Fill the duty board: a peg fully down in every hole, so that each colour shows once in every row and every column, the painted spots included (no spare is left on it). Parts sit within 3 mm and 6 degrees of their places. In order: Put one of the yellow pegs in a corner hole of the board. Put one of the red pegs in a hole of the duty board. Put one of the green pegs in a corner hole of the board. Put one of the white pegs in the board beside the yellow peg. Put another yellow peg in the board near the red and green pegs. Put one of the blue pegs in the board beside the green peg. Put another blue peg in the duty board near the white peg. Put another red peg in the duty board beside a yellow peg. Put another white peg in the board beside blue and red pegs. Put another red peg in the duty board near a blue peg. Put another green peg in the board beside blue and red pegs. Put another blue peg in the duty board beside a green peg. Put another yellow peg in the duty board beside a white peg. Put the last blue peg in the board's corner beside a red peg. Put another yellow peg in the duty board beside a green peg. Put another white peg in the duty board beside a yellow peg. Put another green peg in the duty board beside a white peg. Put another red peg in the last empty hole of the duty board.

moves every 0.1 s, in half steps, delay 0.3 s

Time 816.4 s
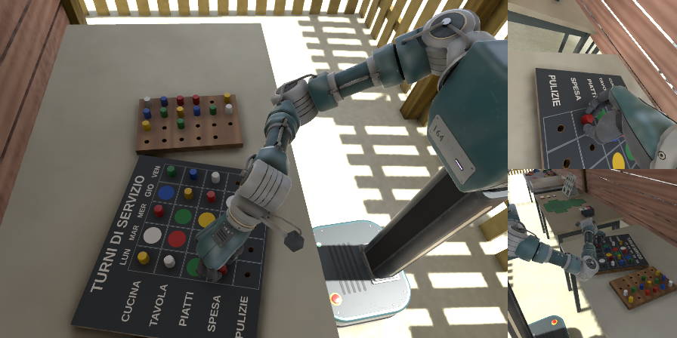C556 R494663302500600500424500436028t514525624i524568626m506569626r490542558l478540553e533639395

R466474596500512500500r500501503l500500502
R464490606500514500500r500500502
R464496606500514500500r500500502l500500502
R465500604501514498500
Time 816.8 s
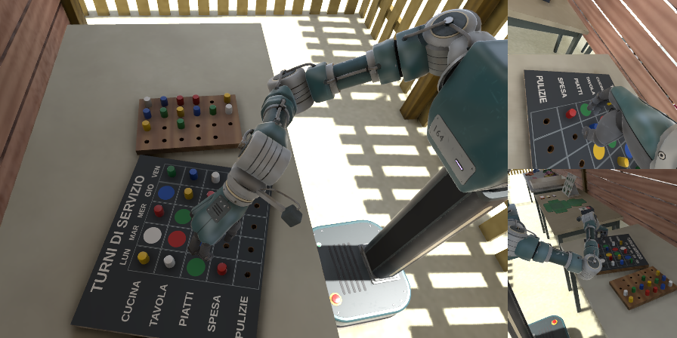C556 R490655314499600500420500440033t515523624i523571626m506571626r490540563l479539557e532635406

R463498604501514498500r500500501l501500501
R462500606502514501500e524484575
R462500606502514501500e525480573
R464500606500514500500
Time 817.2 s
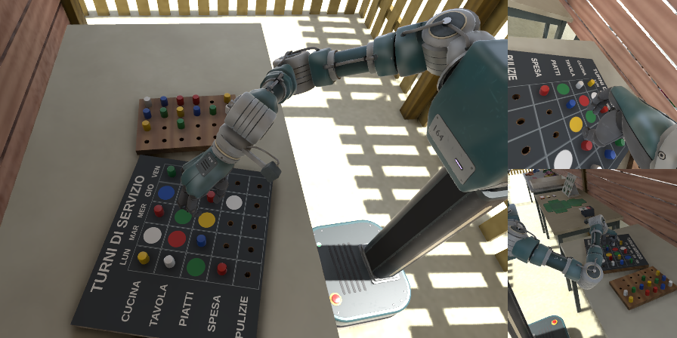C556 R482654336500600500415500448033t514523624i523571626m506571626r490541565l478539559e536634421

R464500606500514500500
R464500606500516500500
R463500604502514501500
R465504604502514501500
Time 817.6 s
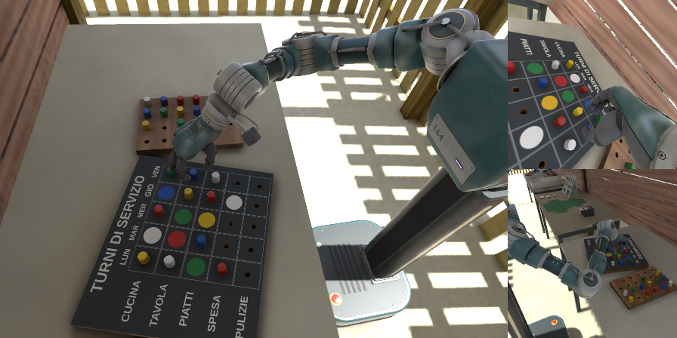C556 R475654358500600500410500456033t514523624i523571626m506571626r490540566l479539559e542630436

R464508606500514500500
R464510606500516500500
R464516600500514500500
R471520581502510501500
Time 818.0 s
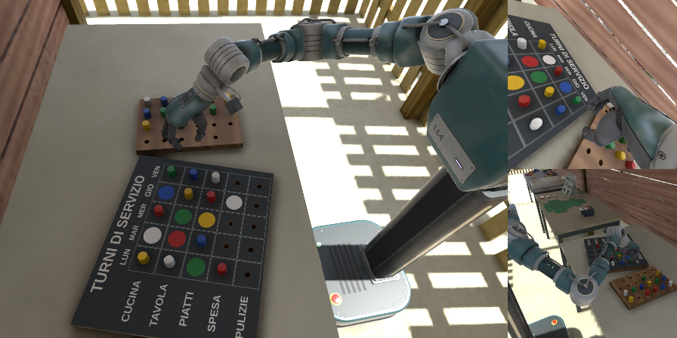C556 R466655382500600500406500467033t514523624i523571626m506571626r490540566l479539559e548627445

R480524563502508501500
R489524536502506501500
R495518520
R500510506
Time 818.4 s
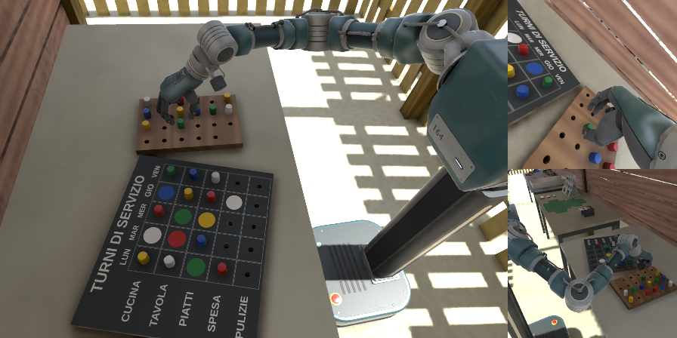C556 R460658398500600500403500474033t514523624i523571626m506571626r490540566l479539559e552625450

hold
hold
hold
R503512499t501505501i500494500m501494500
